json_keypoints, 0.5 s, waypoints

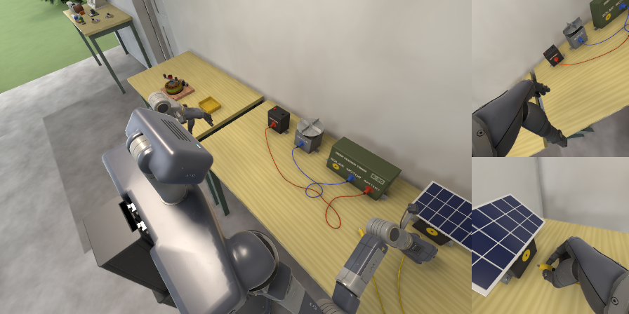R 608 -462 57, 61 5 -79, 9 -100 0, 3, tips 15 34 124, 16 58 125, 7 45 63, -10 42 56, -22 42 51. L 287 393 230, 0 0 -100, -100 0 0, 96, tips 15 12 123, 21 -106 124, 4 -106 125, -13 -107 122, -28 -104 102. Base. Camera 19 -343 925, 32 55 -77, 78 -61 -12
{"right": {"points": [534.2, -468.4, 151.6, 606.9, -450.9, 57.0, 608.8, -473.3, 57.0], "thumb": [15.4, 33.7, 124.1], "index": [15.8, 57.8, 125.5], "middle": [6.7, 44.6, 63.0], "ring": [-10.1, 41.7, 56.5], "little": [-21.8, 41.6, 50.9]}, "left": {"points": [287.3, 392.7, 350.0, 229.1, 392.5, 230.1, 345.1, 392.6, 229.9], "thumb": [15.0, 12.0, 123.1], "index": [21.1, -105.7, 124.2], "middle": [4.0, -106.2, 125.3], "ring": [-12.5, -106.9, 121.5], "little": [-28.1, -104.4, 102.2]}, "base": [0.0, 0.0, 0.000]}

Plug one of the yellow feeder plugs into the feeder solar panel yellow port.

{"right": {"points": [562.7, -473.6, 146.7, 636.7, -465.1, 52.0, 636.3, -485.1, 52.1], "thumb": [16.4, 41.6, 122.2], "index": [16.8, 49.6, 123.4], "middle": [6.7, 44.6, 62.9], "ring": [-10.6, 43.7, 55.0], "little": [-21.1, 41.0, 51.2]}, "left": {"points": [287.6, 392.8, 349.9, 229.3, 392.7, 230.0, 345.3, 392.7, 229.7]}, "base": [0.1, 0.0, 0.000]}
